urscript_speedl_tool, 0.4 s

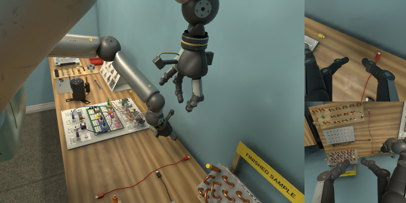R 102 284 464, 0 100 0, -38 0 93, 27, tips 0 -23 145, 23 103 129, 0 21 147, -23 103 129. L 116 686 786, 36 81 46, 74 6 -67, 32, tips 0 26 145, 23 -102 130, 0 -24 147, -23 -103 129. Base. Camera 807, 3 53 85, 100 -5 0

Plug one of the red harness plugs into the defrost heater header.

speedl(in_tool([0.000, -0.002, 0.000, 0.00, 0.00, 0.00]), a=5) # right
rq_move(201) # right
set_thumb([0.000, 0.000, 0.000]) # right
set_index([0.000, 0.000, 0.000]) # right
set_middle([0.000, 0.000, 0.000]) # right
set_ring([0.000, 0.000, 0.000]) # right
speedl(in_tool([-0.020, 0.199, 0.085, -0.38, 0.50, 0.41]), a=5) # left
rq_move(190) # left
set_thumb([0.000, 0.000, 0.000]) # left
set_index([0.000, 0.000, 0.000]) # left
set_middle([0.000, 0.000, 0.000]) # left
set_ring([0.000, 0.000, 0.000]) # left
set_base([0.000, 0.000, 0.000])
